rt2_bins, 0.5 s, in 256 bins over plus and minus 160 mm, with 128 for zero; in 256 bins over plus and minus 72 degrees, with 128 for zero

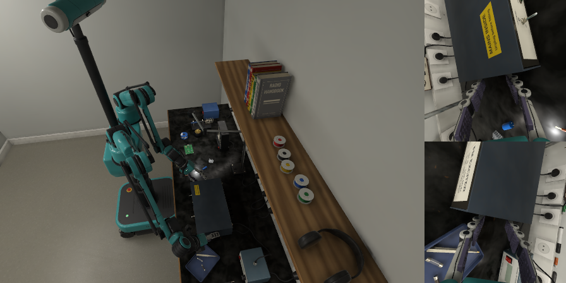R 471 -706 57, 60 35 -72, 77 0 64, 50. L 471 -346 59, 60 -34 -72, -76 0 -64, 50. Camera 379 -1182 1278, 13 69 -72, 98 -18 0

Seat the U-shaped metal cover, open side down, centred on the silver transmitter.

0 126 113 140 128 128 128 146 126 144 147 128 128 128 145
